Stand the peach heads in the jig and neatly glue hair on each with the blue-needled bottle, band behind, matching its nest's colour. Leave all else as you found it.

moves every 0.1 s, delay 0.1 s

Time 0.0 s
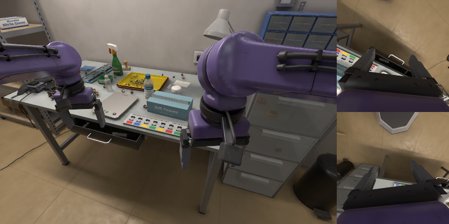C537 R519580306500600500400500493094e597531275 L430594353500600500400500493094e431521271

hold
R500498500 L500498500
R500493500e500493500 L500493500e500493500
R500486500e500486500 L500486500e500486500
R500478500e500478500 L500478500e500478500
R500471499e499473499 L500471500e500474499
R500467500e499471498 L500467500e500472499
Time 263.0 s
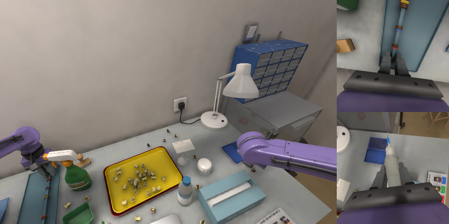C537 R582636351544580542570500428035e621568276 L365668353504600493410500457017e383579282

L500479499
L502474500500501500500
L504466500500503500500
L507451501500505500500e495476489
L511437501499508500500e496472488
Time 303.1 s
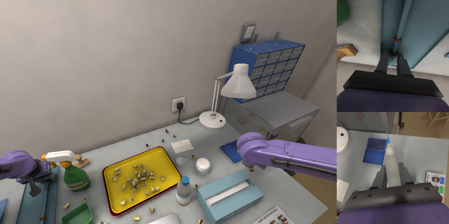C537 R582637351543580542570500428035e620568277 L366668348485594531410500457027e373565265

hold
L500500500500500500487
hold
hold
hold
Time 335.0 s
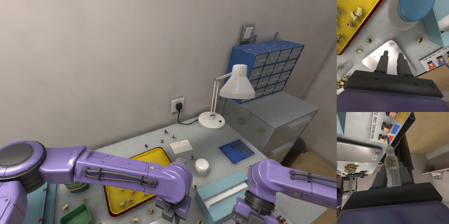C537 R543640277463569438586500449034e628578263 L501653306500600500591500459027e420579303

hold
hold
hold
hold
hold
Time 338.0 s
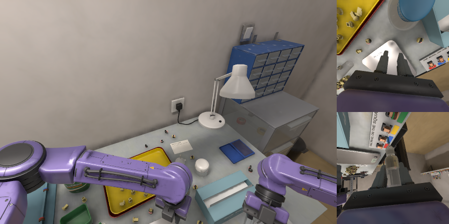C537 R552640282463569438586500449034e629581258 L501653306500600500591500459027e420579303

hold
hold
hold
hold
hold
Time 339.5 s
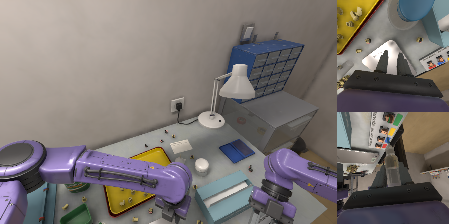C537 R556637284463569438586500449035e630583255 L501653306500600500591500459027e420579303

hold
R506495507505500497500 L490493501500490500500
R515488515510500494500 L479486503499479500500
R527478529519500489500 L460474506498460500500e463474485
R537471541526500485500 L445465507497445500500e449465475
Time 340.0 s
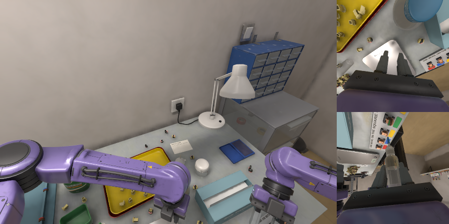C537 R558636285464572440586500449035e630583254 L499651306500600499594500466027e417577302

R543475553532500481500 L435457508497434500500e438460464
R545485561536500478500 L430454507497429500500e436461455
R543500568539500476500 L430452506496428499500e437465447
R538511574541500474500 L430454504496428498500e440472440
R531517580543500474500 L431461502496427498500e444481436
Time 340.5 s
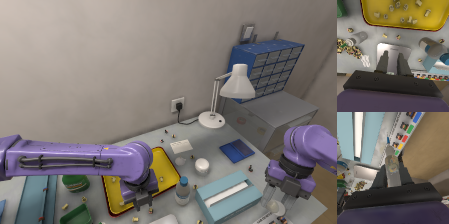C537 R574628305485596475586500449035e631585251 L476635309503600497589499546027e395563289

R523518584543500474500 L431470500497427497500e449493434
R514517586544500474500 L431482497498427497500e453506433
R507515585542499475500 L431491496498428497500e455518431
R501512573536499479500 L431498493499428497500e460530430
R497508557528498484500 L432503491500427497500e465541429
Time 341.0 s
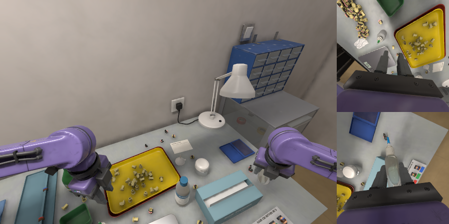C537 R583635337519594529585499447035e629577259 L449624309510599500511499599027e374560263

R496505535518498490500 L432516488501427497500e472557429
L433530485501428498500
L432543482502428498500
L432549480502428499500
L431552477503427499500
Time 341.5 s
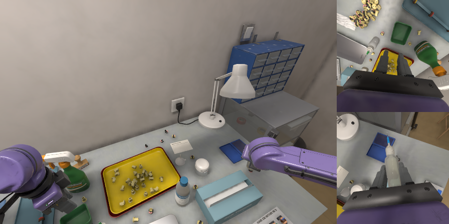C537 R582637352531580552586500449035e625572269 L423631305510599511424500565027e363582235

R500500500 L431553476502428500500
L435557475502433501500e527544436
L442559477502442502500e526531449
L458556482501458502500e520522465
L473547488501473502500
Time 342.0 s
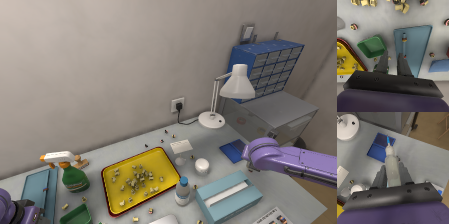C537 R582637352531580552586500449035e625572269 L397652297497598518402501479027e371604208

L486532493
hold
hold
hold
hold
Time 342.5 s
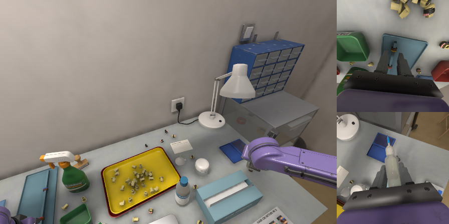C537 R582637352531580552586500449035e625572269 L390664294491598518410500456027e374607203

L500505500
L500509500
L500512499
L500512499
L500509499
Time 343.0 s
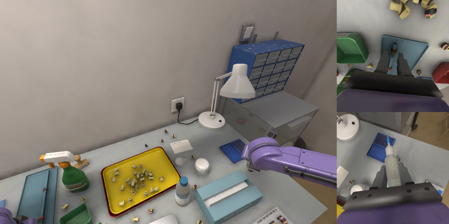C537 R582637352531580552586500449035e625572269 L390666294491598518410500456027e374608203

L500507500
hold
hold
hold
L500500500500500500487
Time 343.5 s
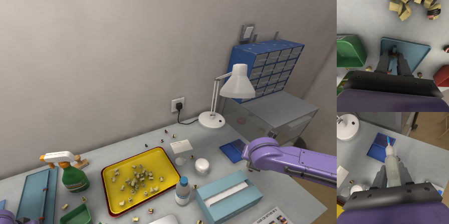C537 R582637352531580552586500449035e625572269 L390669294491598518410500456027e374608203

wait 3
L500500500500500500496
hold
hold
L500495500
L500490500
L500484500
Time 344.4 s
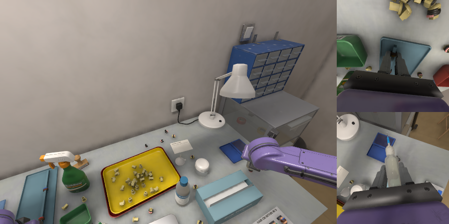C537 R582637352531580552586500449035e625572269 L390668294491598518410500456017e374608203

L501480500500501500500e501501499
L504474502500509500500
L508469505500520500500
L514465510500537500500
L521464516500552500500e490494518
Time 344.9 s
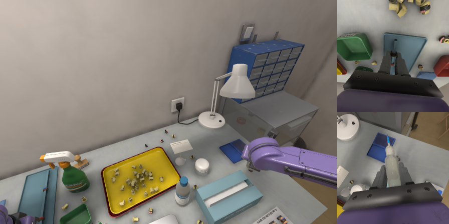C537 R582637352531580552586500449035e625572269 L392659294493598519406500467017e374607203

L531465523500563499500e484489532
L539466530500565499500e478479547
L547464537500549500500
L552462541500526500500
L550463541500491500500
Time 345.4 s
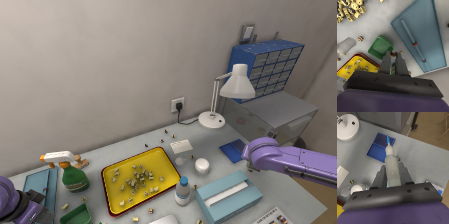C537 R582637352531580552586499449035e625572269 L405645305508598518409500541017e368601216

L545467537500462500500
L537472531501442500500
L529477525501433500500
L523481521501429499500
L520484518501428499500
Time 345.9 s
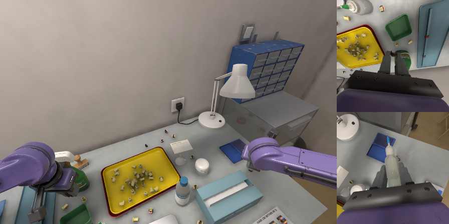C537 R582637352531580552586499449035e625571269 L421633318497598519401499488017e365572244

L518485516501428500500e534445545
L518486514501429500500e539448541
L518485514501429500500e543452537
L519485513501431500500e547454533
L517487512501441500500e547457524
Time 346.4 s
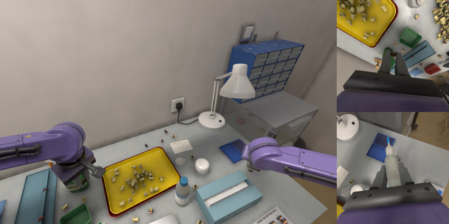C537 R582637352531580552586500449035e625572269 L428627324483598509453500412017e378550262

L514489509501454500500e545461516
L509493506500472500500e532472507
hold
L501499501500495500500
hold
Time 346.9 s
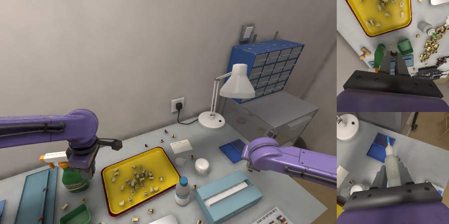C537 R582637352531580552586500449035e625571269 L432624327480598499502500400017e393536269

hold
hold
B500500498
B498500492
B496500483
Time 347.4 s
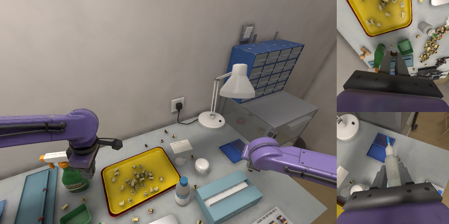C537 R582637352531580552586500449035e625572269 L432624327480598499503500400017e394536268

B494500473
R502499498 B492500465
B490500456
L501499500 B488501448
B486501440
